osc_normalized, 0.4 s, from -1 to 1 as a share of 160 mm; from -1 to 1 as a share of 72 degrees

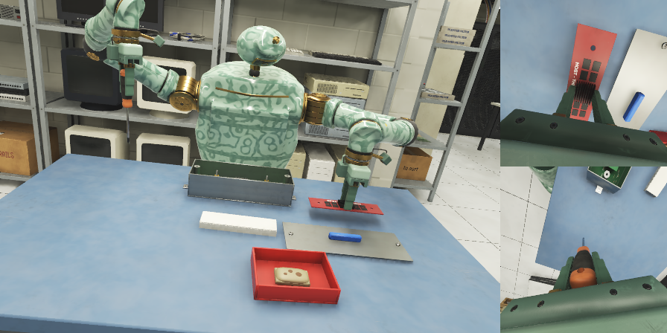R 430 -343 275, 1 0 -100, 80 60 1, 31. L 516 287 52, 0 -1 -100, 100 0 0, 31. Base. Camera 1376 -26 463, -93 4 -36, 0 99 12

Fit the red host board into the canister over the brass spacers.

[0.000, 0.000, 0.000, 0.000, 0.000, 0.000, 1.00, -0.074, -0.244, 0.365, 0.000, 0.000, 0.000, 0.54, 0.000, 0.000, 0.000]
